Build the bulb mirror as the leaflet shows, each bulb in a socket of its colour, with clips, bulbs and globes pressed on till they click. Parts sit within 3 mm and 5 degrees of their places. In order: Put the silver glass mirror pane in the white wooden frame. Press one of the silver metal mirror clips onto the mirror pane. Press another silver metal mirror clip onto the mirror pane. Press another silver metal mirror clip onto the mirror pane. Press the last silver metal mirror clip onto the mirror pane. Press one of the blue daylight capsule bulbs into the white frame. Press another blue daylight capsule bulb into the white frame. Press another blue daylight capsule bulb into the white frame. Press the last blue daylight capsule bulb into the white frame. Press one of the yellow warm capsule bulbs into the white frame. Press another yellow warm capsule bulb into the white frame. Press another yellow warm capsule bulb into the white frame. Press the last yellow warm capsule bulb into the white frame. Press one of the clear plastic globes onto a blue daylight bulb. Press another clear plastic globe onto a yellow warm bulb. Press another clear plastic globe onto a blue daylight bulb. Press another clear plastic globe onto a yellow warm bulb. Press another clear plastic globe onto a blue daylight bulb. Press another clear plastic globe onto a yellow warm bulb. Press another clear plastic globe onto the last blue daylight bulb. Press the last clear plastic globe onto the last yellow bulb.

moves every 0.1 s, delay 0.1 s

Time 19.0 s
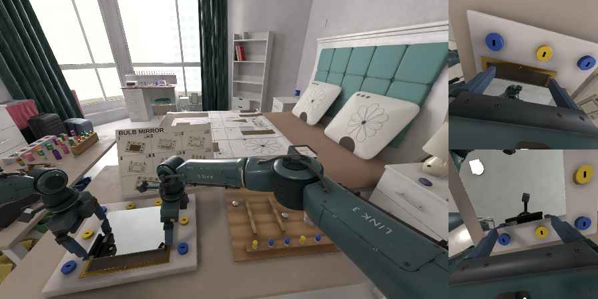C529 R459623341486599498485500599110e534552313 L401622332514599502485500599110e374539263 E494529

R491503496 L503503501
hold
hold
R494498497500499502500
hold
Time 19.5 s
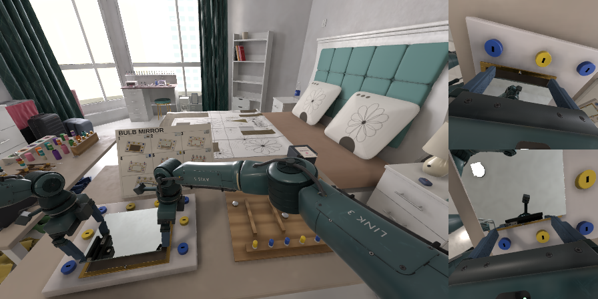C529 R457624341486599498485500599110e532554312 L399623332514599502484500599110e374540263 E494529

hold
R496505496 L507503500501499498500
R498511496 L507509499e501500502
R500514496500499502500 L507512498
R501511497500498502500 L506511499500499499500
R500507497 L505507499
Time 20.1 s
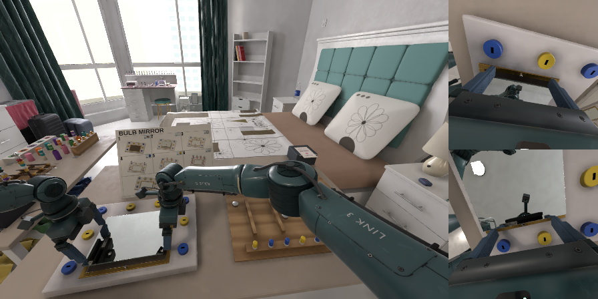C529 R458628340486599498484499599110e533556312 L400627331515599503484500599110e374541263 E494529

hold
hold
hold
hold
R498501499 L502500501
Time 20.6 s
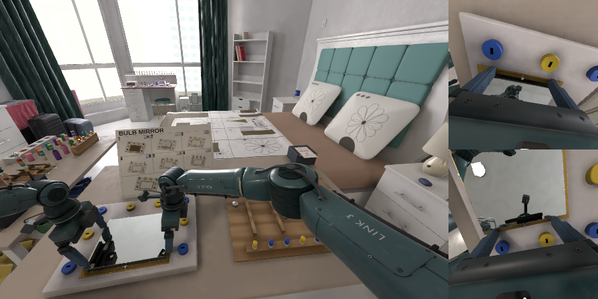C529 R458630340485599498484500599110e533557312 L401629330515599502484500599110e374542264 E494529

R498503499 L502501501501499499500
R498503499 L502501501
L502500501500499499500
hold
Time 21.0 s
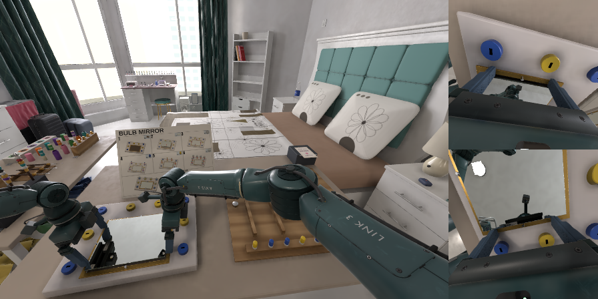C529 R458631340485599498483500599110e533557312 L401630330515599503483500599110e374542264 E494529

hold
R499500499
hold
L501498501
R500500499
L500499501
R501500499 L500499500
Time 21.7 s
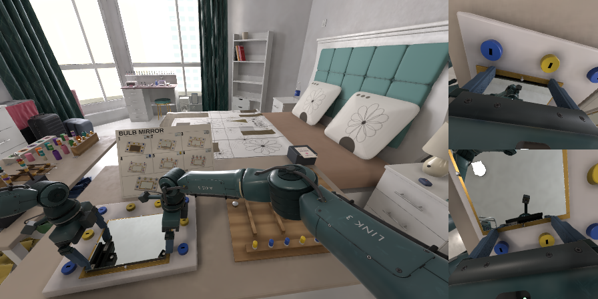C529 R459631340485599498483500599110e533558312 L401630330515599503483500599110e374542264 E494529

R502500500 L499499500
R503500501 L497499499
hold
R501500501
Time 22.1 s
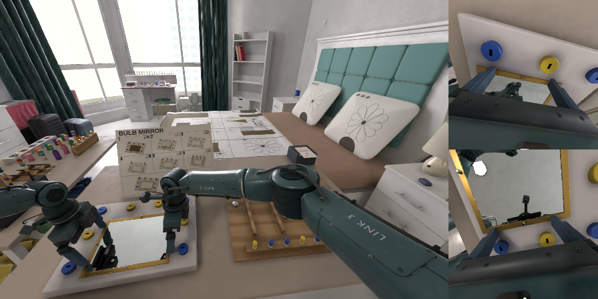C529 R459631340484599498483500598110e534557313 L400630330516599503483500598110e374542263 E494529

hold
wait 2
R501485500 L500486500
R504472500500501500500 L501470498
R517473500500505500500 L505458488500500501500
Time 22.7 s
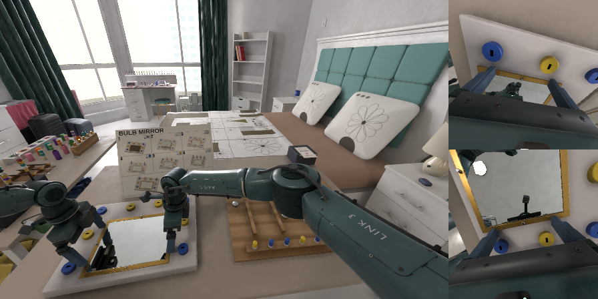C529 R460630340484599498483500598110e535556313 L400628330516599503483500598110e374542263 E494529

R532483500499510500460e536481509 L508455475499500503500
R543491502499515500460e545483508 L511454468499500504500
R548496502499519499460e547489505 L512455465499500504500
R553500502499520499460e550492502 L512455463499500503500
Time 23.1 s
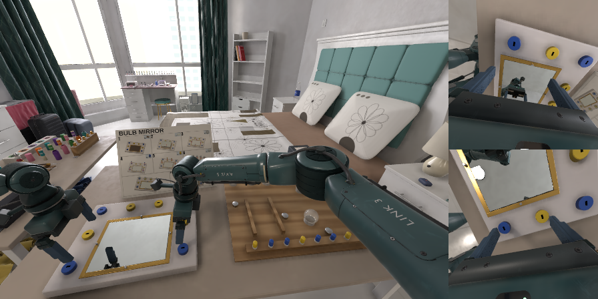C529 R471621341484599500496500600100e548549316 L402610322512599503483500598110e370537252 E494529

R554500502499520500460 L512456463499500504500e494496472
R554499503499520500460 L513456463498500504500e496495477
R555500503499519499465 L513457463498500504500e497497480
R556501503499519499500 L512457463498500504500
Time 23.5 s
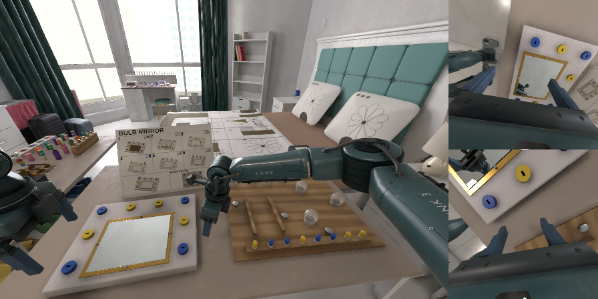C529 R493621341485599504525500597064e570545316 L408591307506600502483499598110e367535240 E494529

R555501502499520499500 L512458464498500503500
R555500502499520499500 L510465470499500503500
R555500503499520499500 L507475479499500502500
R555500503499520500500 L504487489
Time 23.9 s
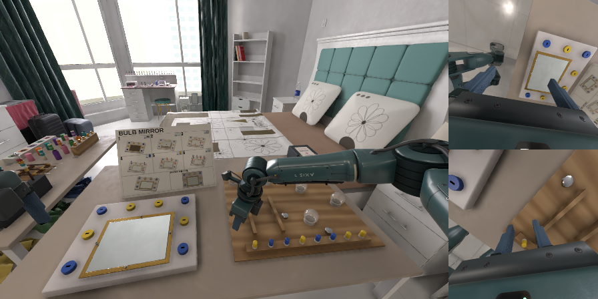C529 R517621342487599507552500585038e589543310 L412574292501600501483499598110e366534234 E494529

R555501503499519500500
R556501503500519499500e535496474 L500500500499500500500
R556500502499520499500
R555499502499520500500 L500500500
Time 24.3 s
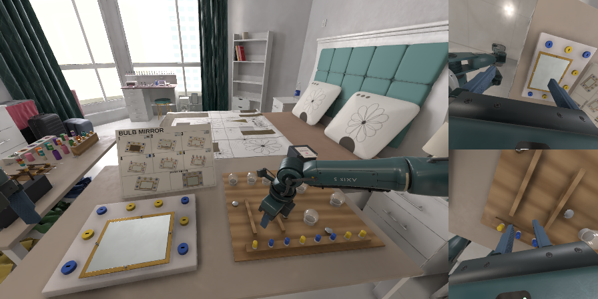C529 R541621343490599510574501567038e606542299 L413570289500600500483500598110e366534233 E494529

R556501502499520499500
R556501503500519499500
R555500503500519499500
R555500502499520500500
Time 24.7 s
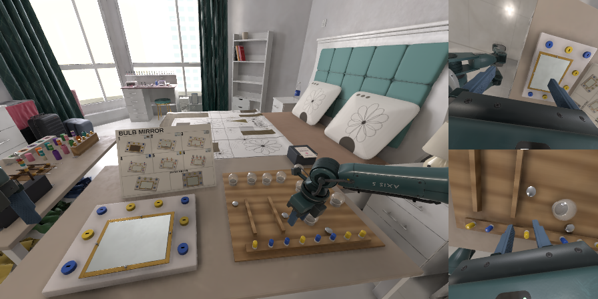C529 R564621343494599512591501542038e618543287 L413570289500600500483500598110e366534233 E494529

R553500502499520500500
R544501502500518499500e510500482
R535502501500516499500e507499487
R526503501500510500500e504500492
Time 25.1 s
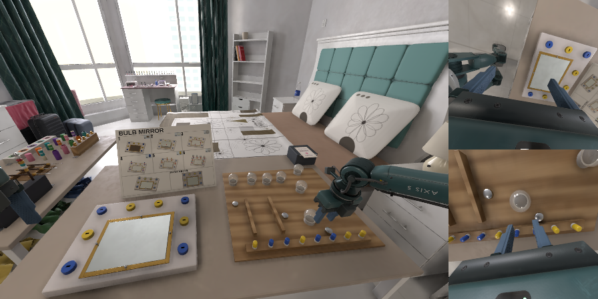C529 R585621343497599512599501515038e625544276 L413570289500600500483500598110e366534234 E494529

R519504501
R510503501
hold
hold
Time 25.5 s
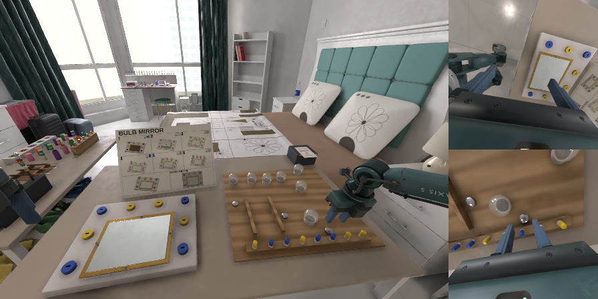C529 R594622344498599512600501507038e626544273 L413570289500600500483500598110e366534233 E494529

hold
hold
R500509500
R499519500
R500526500500500499500
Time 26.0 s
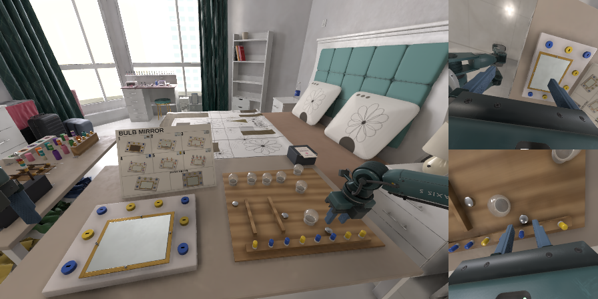C529 R594625343499599512600501507038e626544274 L413570290500600500483500598110e366534234 E494529

R500526501
R499523501
R500519501500499500500
R500511500
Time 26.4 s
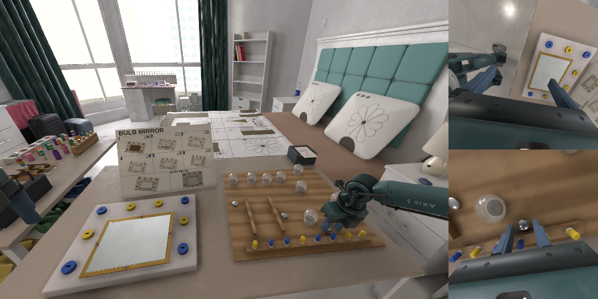C529 R594635344500599512600500507038e624547277 L413570289500600500483500598110e366534233 E494529

R500504500
hold
R500500500500500500471
hold
hold
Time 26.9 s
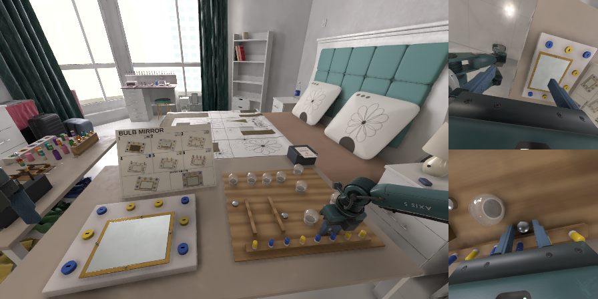C529 R594637344499599512600500508037e624548278 L413570289500600500483500598110e366534234 E494529

hold
hold
hold
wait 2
R500485500
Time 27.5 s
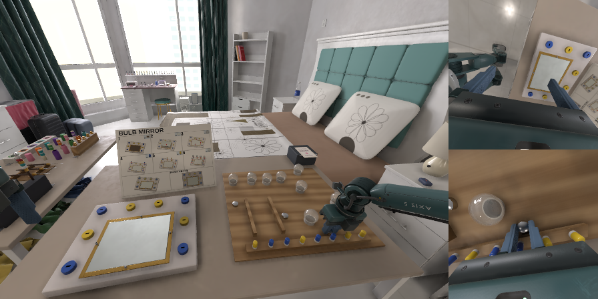C529 R594637344499599512600500508022e624548278 L413570289500600500483500598110e366534234 E494529

R498470500
R487461499500499500500
R474464498499498500500
R458475498499495500500e492488513
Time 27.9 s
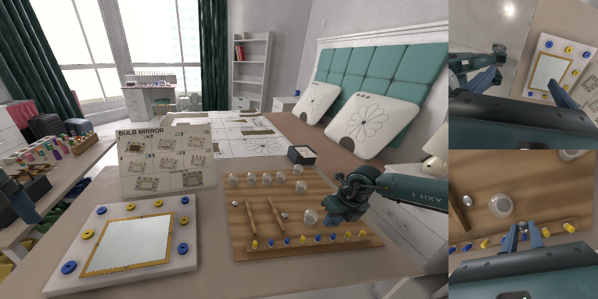C529 R590625344499599512600500509022e625545276 L413570290500600500483500598110e366534234 E494529

R446489498500493500500
R441497498500492500500
R440500497499492500500
R441500497499493501500
